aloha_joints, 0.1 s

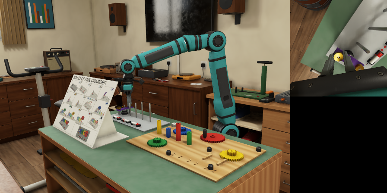R joints 26 4 103 0 73 13, 627 -271 62, -1 1 -100, 63 78 0, 25. Camera 1468 1043 446, -58 -79 -22, -80 60 -4
[0.448, 0.076, 1.798, 0.006, 1.272, 0.234, 0.23]

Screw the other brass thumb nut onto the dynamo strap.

[0.446, 0.077, 1.796, 0.003, 1.275, 0.866, 0.00]
